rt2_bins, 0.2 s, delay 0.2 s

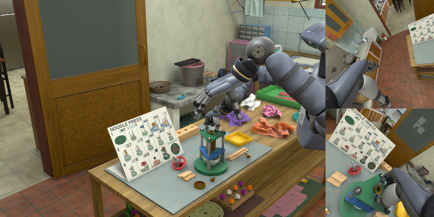R 512 -160 219, 3 -2 -100, 85 -52 4, 13, tips 15 27 124, 16 67 125, 6 44 71, -10 40 64, -21 39 57. L 414 476 579, 0 0 -100, -100 0 0, 96, tips 15 12 123, 21 -106 124, 4 -106 125, -13 -107 122, -28 -104 102. Base. Camera 317 1412 978, 25 -89 -37, -97 -26 -3

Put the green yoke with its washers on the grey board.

0 128 128 134 128 128 128 255 128 128 128 128 128 128 128 128 127 128 128 127 128 129 127 128 128 128 128 128 128 0 128 128 128 128 128 128 128 128 128 128 128 128 128 128 128 128 128 128
